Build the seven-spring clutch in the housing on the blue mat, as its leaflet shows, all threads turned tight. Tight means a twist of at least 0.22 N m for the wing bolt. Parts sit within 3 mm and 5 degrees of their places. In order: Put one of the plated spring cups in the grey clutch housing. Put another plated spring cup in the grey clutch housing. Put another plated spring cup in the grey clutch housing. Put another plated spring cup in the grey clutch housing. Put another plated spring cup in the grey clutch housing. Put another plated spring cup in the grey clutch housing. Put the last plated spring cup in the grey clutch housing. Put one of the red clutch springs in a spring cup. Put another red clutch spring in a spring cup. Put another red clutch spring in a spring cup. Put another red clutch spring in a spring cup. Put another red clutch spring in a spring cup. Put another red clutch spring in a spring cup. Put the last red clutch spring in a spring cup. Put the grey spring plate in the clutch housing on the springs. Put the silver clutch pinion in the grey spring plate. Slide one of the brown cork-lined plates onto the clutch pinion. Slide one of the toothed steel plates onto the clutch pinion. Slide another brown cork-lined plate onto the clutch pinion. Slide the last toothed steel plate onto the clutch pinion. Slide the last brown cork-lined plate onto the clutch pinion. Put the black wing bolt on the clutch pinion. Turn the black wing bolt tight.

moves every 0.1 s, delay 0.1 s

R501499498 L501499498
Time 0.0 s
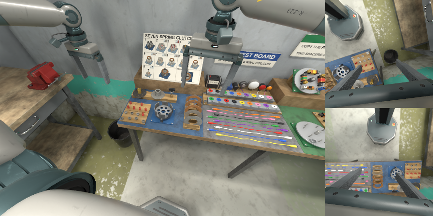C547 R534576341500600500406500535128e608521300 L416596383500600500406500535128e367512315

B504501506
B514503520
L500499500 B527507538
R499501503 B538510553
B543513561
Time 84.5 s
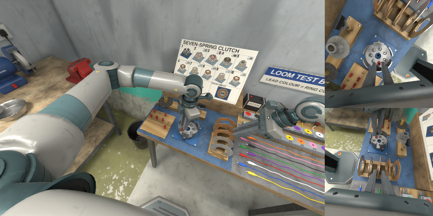C547 R584631329455587521543500590018e659561242 L527640345500600500528500404019e444571359

L461487512500516500500
L452492515500518500500
L450498516500519500500
L452503514500518500500
L459510512500516500500
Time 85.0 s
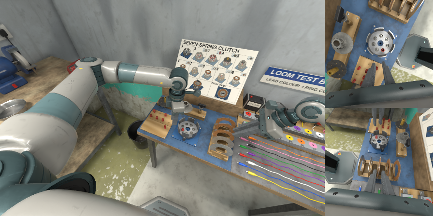C547 R584631329455587521543500590018e659561242 L513636351500600500507500400023e430567359

L467516509500514500500
L477522506500513500500
L484525504500511500500
L491525502
L495522501500504500500
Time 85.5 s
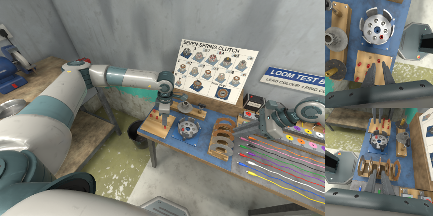C547 R585631329455587521543500590018e659562242 L502644354500600500489500401023e418569356

hold
L499507499
hold
hold
hold
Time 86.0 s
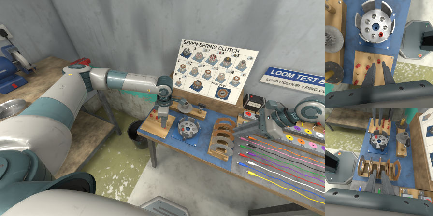C547 R584631329455587521543500590018e659561242 L502648354500600500487500401023e417572355

hold
hold
hold
L500499499
hold
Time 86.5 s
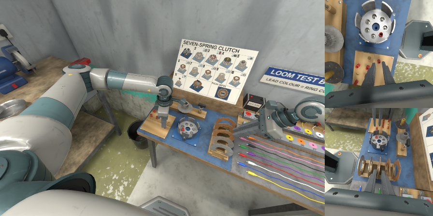C547 R584631329455587521543500590018e659561242 L502648354500600500487500401023e417572355

hold
hold
L500504499
L500508499
L500512498
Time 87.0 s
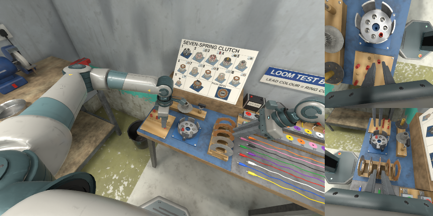C547 R584631329455587521543500590018e659561242 L502649354500600500487500401023e417573355

L500512498
L500509498
hold
hold
L499500499500500500485
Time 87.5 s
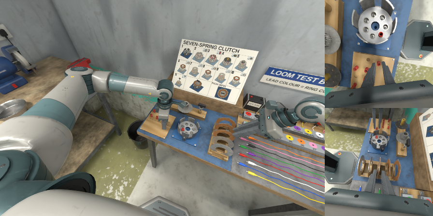C547 R584631329455587521543500590018e659561242 L502653354500600500487500401023e417575355

hold
hold
hold
L499498499500500500496
L499493499e502493502
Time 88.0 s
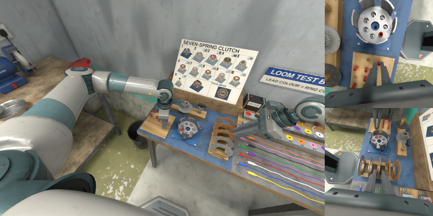C547 R584631329455587521543500590018e659562242 L502653354500600500487500401013e417575355

L500485500
L500473500
L501463499
L506459498
L512459497
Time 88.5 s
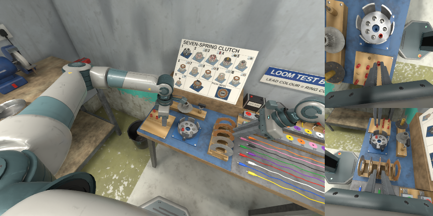C547 R584631329455587521543500590018e659561242 L502645354500600500487500401013e417571356

L521464495
L529470493
L538478492
L546485491
L554492489
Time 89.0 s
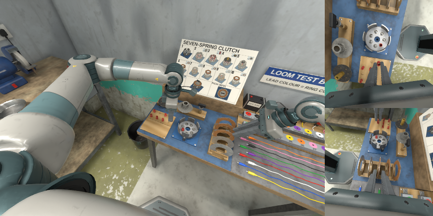C547 R585631329455587521543500590018e659561242 L512633352500600500487500401013e425564359

L561496488
L563501487
L560506488
L548513490
L535520492
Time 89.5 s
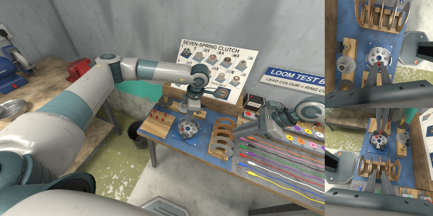C547 R584631329455587521543500590018e659561242 L534633348499600499487499401013e448565360

L520524495e522512496
L510526497
L503521499
L500515499
L499508500
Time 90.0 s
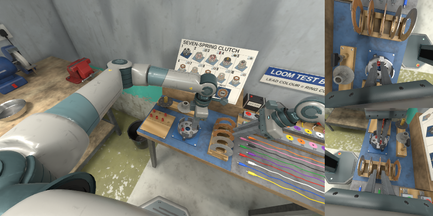C547 R584631329455587521543500590018e659561242 L542642346500600500487499401013e457569359

hold
hold
hold
hold
hold
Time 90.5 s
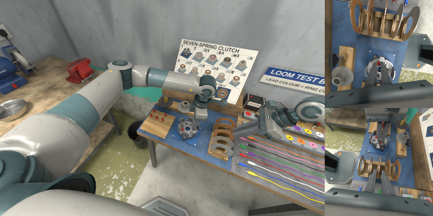C547 R584631329455587521543500590018e659561242 L542643346500600500487500401013e457570358

hold
L498499499
hold
hold
hold
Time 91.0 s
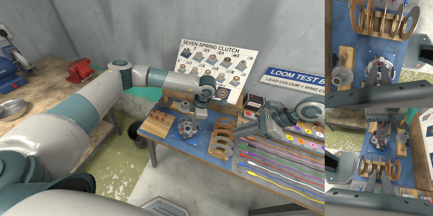C547 R584631329455587521543500590018e659561242 L542643346500600500487500401013e457570358

hold
hold
L499500500
L499502500
L499504500
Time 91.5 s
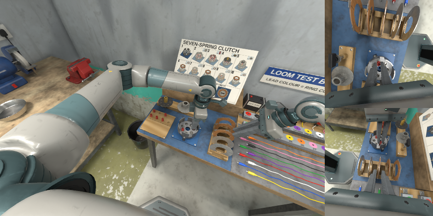C547 R584631329455587521543500590018e659561242 L542643346500600500487500401013e457571358

L499506499
L499507499
L499506499
L499504500
L499502500
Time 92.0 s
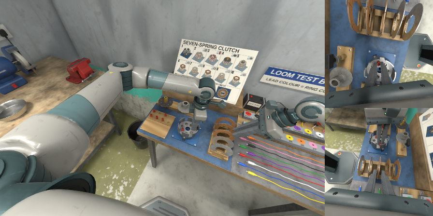C547 R584631329455587521543500590018e659561242 L542646346500600500487500401013e457572358

hold
hold
hold
L499499499500500500510
L499499499500500500506
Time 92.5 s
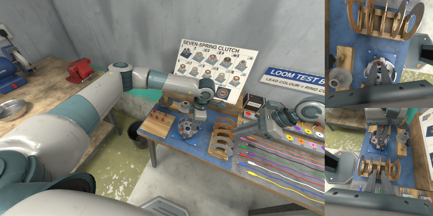C547 R584631329455587521543500590018e659561242 L542646346500600500487500401015e457572358

hold
hold
L499497500
L499490500
L497482500501501500503
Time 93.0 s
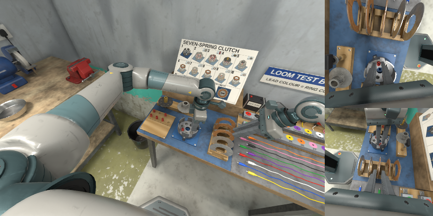C547 R584631329455587521543500590018e659561242 L542646346500600500487500401019e457572358

L493476502500503500500
L484474506500506500504
L469477513500510500500
L455482521500513500500
L442489527500516500500
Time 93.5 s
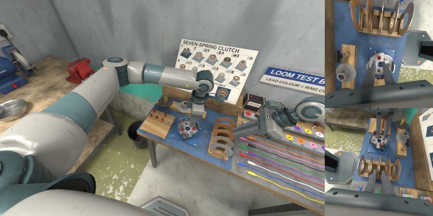C547 R584631329455586521543500590018e658561242 L537638349500600500481500402024e454568359

L435494530500517500500
L432498532500518500500
L433502531500518500500
L439507528500517500500
L448513523500515501500
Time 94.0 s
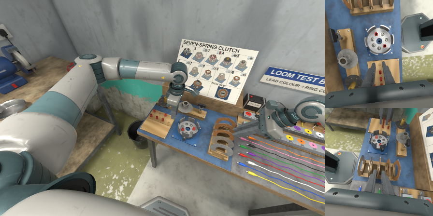C547 R584631329455587521543500590018e659561242 L513636360501600500459500409024e430565359

L461521517500512501500
L474526511500510501500
L485528506
L492525503500504500500
L497517501
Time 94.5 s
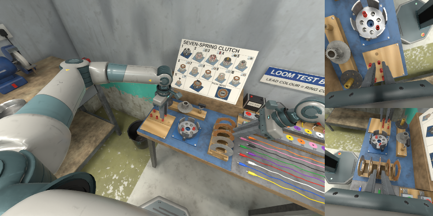C547 R585631329455587521543500590018e659561242 L501645366500600500446500416024e417567356

hold
hold
hold
hold
hold
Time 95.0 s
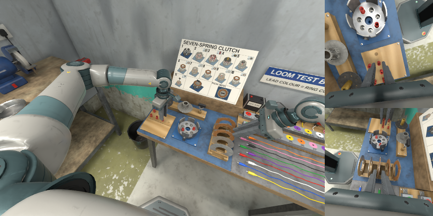C547 R584631329455587521543500590018e659561242 L500648367500600500445500416024e416570356

hold
L500499499
hold
hold
hold
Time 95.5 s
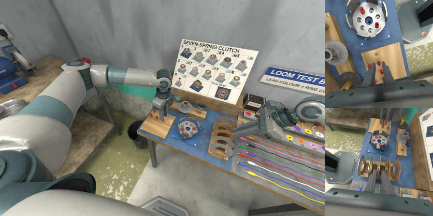C547 R584631329455587521543500590018e659561242 L501648367500600500445500416024e417570356

L500503499
L500507499
L500511498
L500512498
L500509498
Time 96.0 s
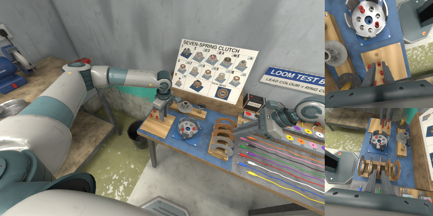C547 R584631329455587521543500590018e659561242 L501651367500600500445500416024e417571356

hold
hold
L499500499500500500485
hold
hold
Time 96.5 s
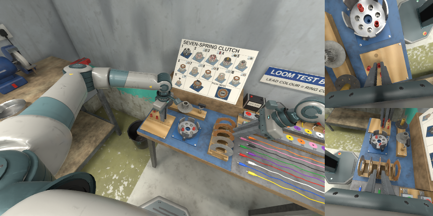C547 R584631329455587521543500590018e659561242 L501652366500600500445500416012e417572355

hold
L499498499500500500496
L499492499
L499483500e500490502
L500470499e500483503
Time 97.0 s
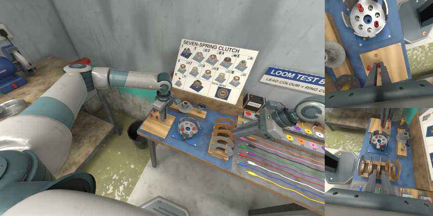C547 R584631329455587521543500590018e659561242 L501652366500600500445500416012e417572355

L502460498e501477504
L507456495
L513457492
L522464487
L530472483
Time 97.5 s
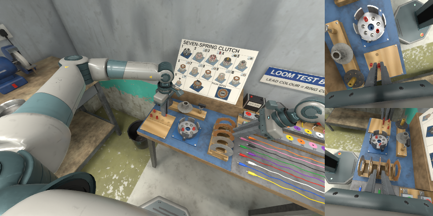C547 R585631329455587521543500590018e659561242 L503638365500600500445500416012e418565357

L539481478
L546490474
L551498472
L551504472
L542512476
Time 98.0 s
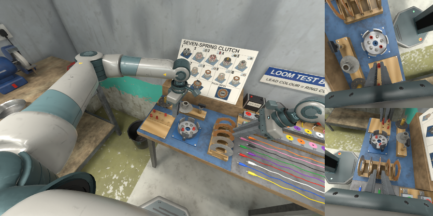C547 R584631329455587521543500590018e659562242 L519632357499600500445499416012e432562360

L531519482
L518525488
L508526493
L503522497
L500515499
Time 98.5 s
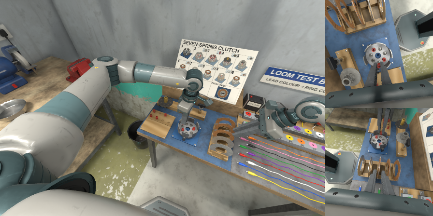C547 R584631329455587521543500590018e659561242 L529640351500600500445499416012e444567360

hold
L499503500
hold
hold
hold
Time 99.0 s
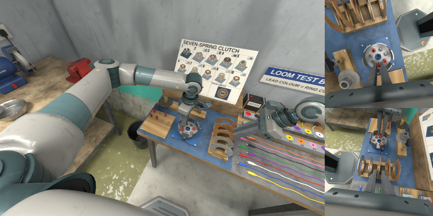C547 R584631329455587521543500590018e659561242 L529643351500600500445500416012e445569359

hold
L499499499
hold
L499500498
L500501498
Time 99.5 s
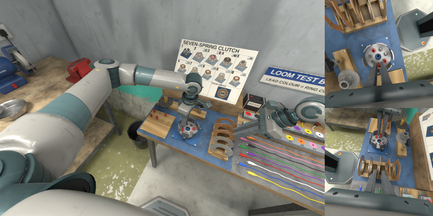C547 R584631329455587521543500590018e659561242 L529643351500600500445500416012e445569359

L500503499
L499504499
L498505500
hold
hold
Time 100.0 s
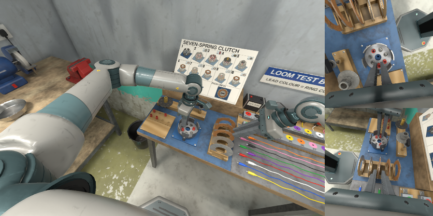C547 R584631329455587521543500590018e659561242 L529644351500600500445500416012e445570359

L499499499
hold
hold
hold
hold
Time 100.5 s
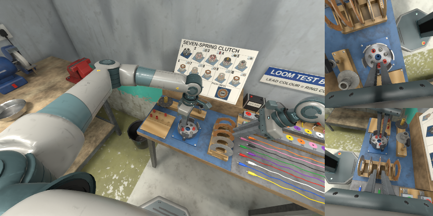C547 R584631329455587521543500590018e659562242 L529644351500600500445500416012e445570359

L499499499
L499499499
L499497499
hold
L499496499
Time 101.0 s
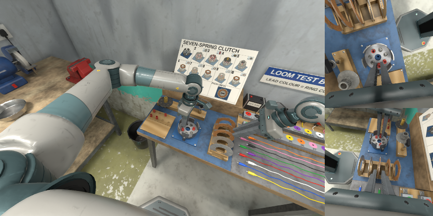C547 R584631329455587521543500590018e659561242 L530644351500600500445500416012e445570359

hold
hold
hold
hold
hold
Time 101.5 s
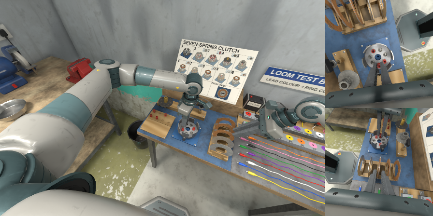C547 R584631329455587521543500590018e659561242 L530643351500600500445500416012e445570359

hold
hold
L498499500
hold
hold
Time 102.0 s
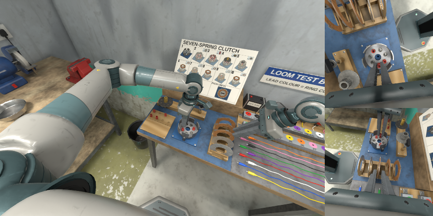C547 R584631329455587521543500590018e659561242 L529643351500600500445500416012e445570359

hold
hold
L498500500
hold
L497502501
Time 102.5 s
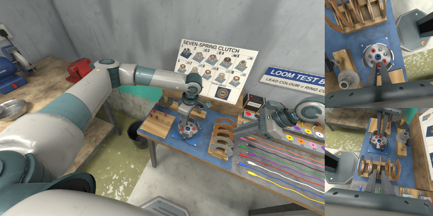C547 R584631329455587521543500590018e659561242 L529643351500600500445500416012e445570359

L498504500
L498505500
L499504499
hold
L499501499
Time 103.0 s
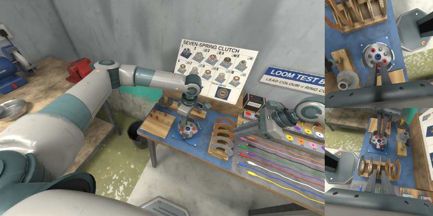C547 R584631329455587521543500590018e659561242 L529645351500600500445500416012e444570359

L499500499
hold
hold
L499499499500500500510
L499499499500500500507
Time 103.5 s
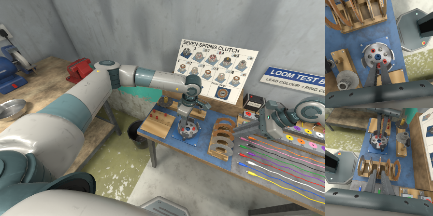C547 R584631329455587521543500590018e659561242 L529645351500600500445500416012e444571359

hold
hold
hold
L499493500
L499487500
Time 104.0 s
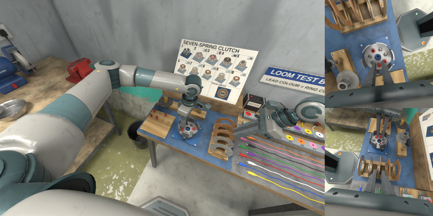C547 R584631329455587521543500590018e659561242 L529645351500600500445499416019e445571359

L496481503500502500503
L492478506500505500505
L483479515500509500500
L475482525500512500500
L464488535500515500500
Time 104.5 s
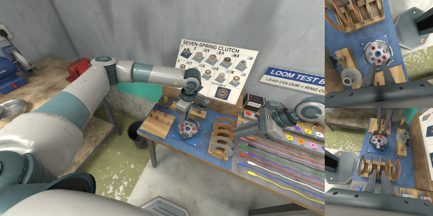C547 R584631329455587521543500590018e659561242 L527639354500600500441500420024e443567360

L457493542500518500500
L455498545500519499500
L456502544500519500500
L461507538500517500500
L467513532501515500500
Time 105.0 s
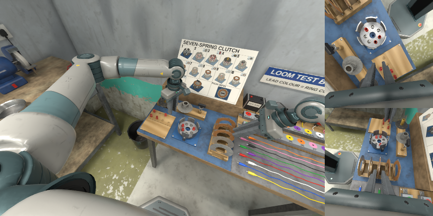C547 R584631329455587521543500590018e659561242 L512637369500600499424500435024e428564359

L475519523501512500500
L483524516501510500500
L490526509500507500500
L495524504500505500500
L497517501
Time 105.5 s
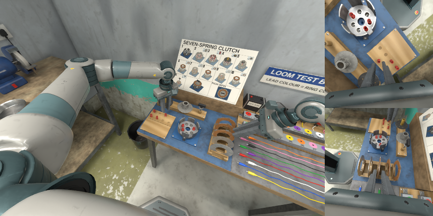C547 R585631329455587521543500590018e659561242 L504645377500600500415500447024e422567357

hold
L499504499
hold
hold
hold
